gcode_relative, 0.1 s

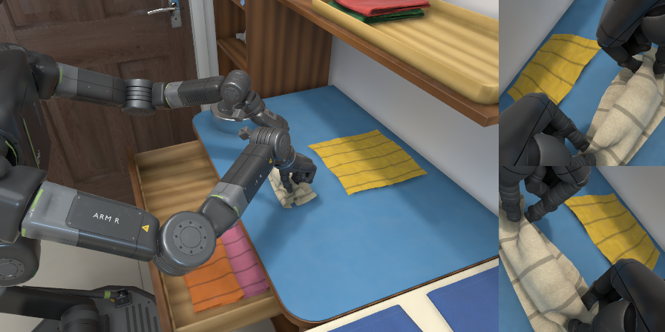R 639 -55 792, -2 -1 -100, 91 42 -2, 0, tips 15 38 123, 17 53 125, 7 45 63, -10 43 56, -22 42 51. L 640 84 811, -1 0 -100, -91 42 1, 0, tips 15 -38 125, 17 -51 126, 7 -45 63, -10 -43 56, -22 -42 51. Base. Camera 297 -769 1470, 24 76 -61, 95 -32 -3

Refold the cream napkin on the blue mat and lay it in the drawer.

T1 G91 G1 X1.6 Y0.0 Z-1.3 A0.0 B-0.5 C0.0 S0.0
T2 G91 G1 X3.7 Y0.4 Z-2.8 A0.0 B-0.5 C0.0 S0.0
